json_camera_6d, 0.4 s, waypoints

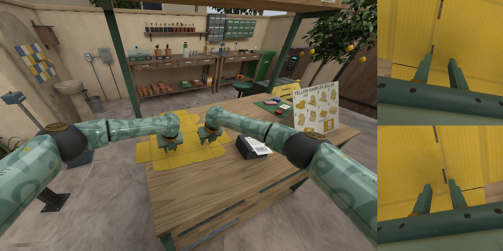R 94 88 677, -8 60 79, 96 -17 23, 33. L -92 120 638, -10 60 79, 96 -16 24, 33. Base. Head 0 37. Camera 513, 0 -80 -60
{"right": {"position": [0.094, 0.088, 0.677], "rotation": [-0.270, -0.779, 0.566, 0.959, -0.167, 0.228], "gripper": 0.033}, "left": {"position": [-0.092, 0.120, 0.638], "rotation": [-0.273, -0.783, 0.559, 0.957, -0.161, 0.242], "gripper": 0.033}, "base": [0.000, 0.000, 0.000], "head": [0.001, 0.648]}

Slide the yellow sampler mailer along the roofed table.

{"right": {"position": [0.093, 0.100, 0.687], "rotation": [-0.269, -0.782, 0.562, 0.960, -0.167, 0.227], "gripper": 0.033}, "left": {"position": [-0.093, 0.132, 0.648], "rotation": [-0.273, -0.785, 0.556, 0.957, -0.164, 0.240], "gripper": 0.033}, "base": [0.000, 0.000, 0.000], "head": [0.002, 0.648]}
